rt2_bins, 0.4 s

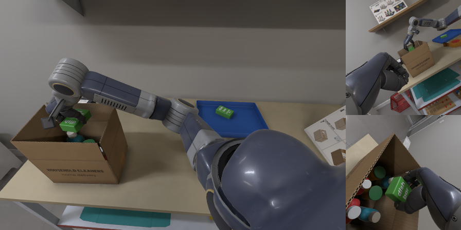R 621 -112 253, 20 -28 -94, 81 59 0, 49, tips 15 15 124, 21 80 125, 4 80 125, -13 80 122, -27 76 109. L 397 343 352, 9 -50 -86, -51 72 -47, 0, tips 15 -41 123, 21 -51 125, 5 -50 125, -13 -51 122, -28 -53 109. Base. Head -45 41. Camera 93 -59 631, 53 -54 -65, -71 -70 0

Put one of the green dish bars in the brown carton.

0 128 127 75 128 128 128 163 128 128 128 128 128 128 128 128 128 128 128 128 128 128 128 128 128 128 128 128 128 255 128 128 128 128 128 128 128 128 128 128 128 128 128 128 128 128 128 128 128 128
